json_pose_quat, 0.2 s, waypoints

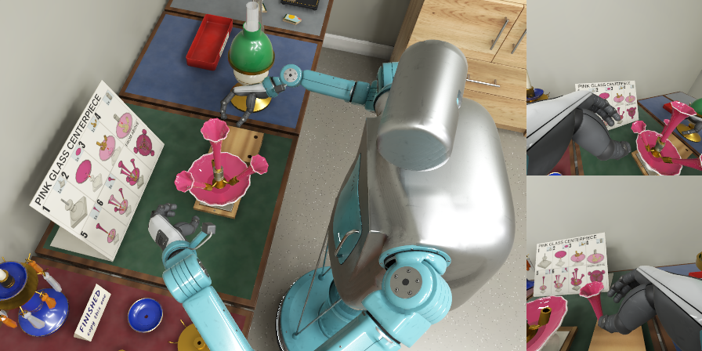R 447 -388 137, 36 70 -61, 92 -39 9, 36, tips 15 21 125, 24 72 126, 6 72 126. L 496 60 346, -23 -73 -65, -96 29 0, 40, tips 15 -19 125, 24 -74 126, 6 -75 125. Base. Camera 307 537 1308, 2 -53 -85, -100 -9 4
{"right": {"position": [0.447, -0.388, 0.137], "rotation": [0.207, -0.738, -0.512, -0.389], "gripper": 0.036, "thumb": [0.015, 0.021, 0.125], "index": [0.024, 0.072, 0.126], "middle": [0.006, 0.072, 0.126]}, "left": {"position": [0.496, 0.060, 0.346], "rotation": [0.338, 0.540, -0.730, 0.248], "gripper": 0.040, "thumb": [0.015, -0.019, 0.125], "index": [0.024, -0.074, 0.126], "middle": [0.006, -0.075, 0.125]}, "base": [0.000, 0.000, 0.000]}

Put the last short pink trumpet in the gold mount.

{"right": {"position": [0.476, -0.377, 0.111], "rotation": [0.226, -0.772, -0.459, -0.377], "gripper": 0.037}, "left": {"position": [0.496, 0.061, 0.347], "index": [0.024, -0.075, 0.126]}}
